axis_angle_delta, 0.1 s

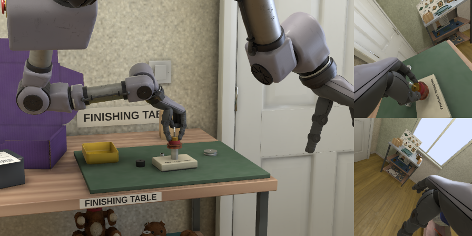R 487 -386 271, 0 0 -100, 100 0 0, 96, tips 15 -12 123, 26 105 124, 5 106 125, -16 106 122, -40 102 103. L 395 394 114, 3 0 -100, -94 -34 -3, 10, tips 14 -27 125, 22 -62 127, 5 -43 74, -11 -40 66, -27 -37 59. Base. Camera -78 -1260 524, 27 94 -20, 96 -28 0

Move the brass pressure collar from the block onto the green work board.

right position: 0.0 0.0 0.0
left position: 0.0 0.0 0.0; gripper: 0.0; thumb: 0.1 -0.8 -0.3; index: -0.1 0.8 -0.3; middle: 0.0 0.0 -0.2; ring: 0.0 0.0 -0.2; little: 0.0 0.0 -0.2
base: 0.0 0.0 0.0
